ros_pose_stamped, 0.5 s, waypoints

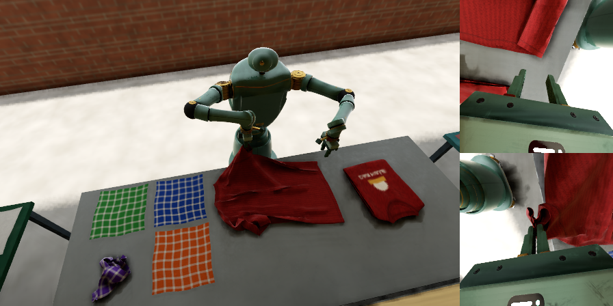R 439 -167 949, 0 -1 -100, 100 -4 0, 5. L 564 272 920, -1 0 -100, -100 1 1, 42. Base. Camera 1274 -370 1955, -62 8 -78, 18 98 -4
right_pose: {position: {x: 0.4394, y: -0.1674, z: 0.9485}, orientation: {x: 0.720, y: 0.694, z: -0.003, w: 0.006}}
right_gripper: {position: 0.0048}
left_pose: {position: {x: 0.5643, y: 0.2718, z: 0.9195}, orientation: {x: 0.704, y: -0.710, z: -0.003, w: 0.002}}
left_gripper: {position: 0.0418}
base: {forward: 0.0000, left: 0.0000, turn_left: 0.000}

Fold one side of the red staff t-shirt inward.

right_pose: {position: {x: 0.4398, y: -0.1675, z: 0.9483}, orientation: {x: 0.720, y: 0.694, z: -0.003, w: 0.005}}
right_gripper: {position: 0.0061}
left_pose: {position: {x: 0.5852, y: 0.2714, z: 0.9197}, orientation: {x: 0.704, y: -0.710, z: -0.003, w: -0.004}}
base: {forward: -0.0200, left: 0.0000, turn_left: 0.000}
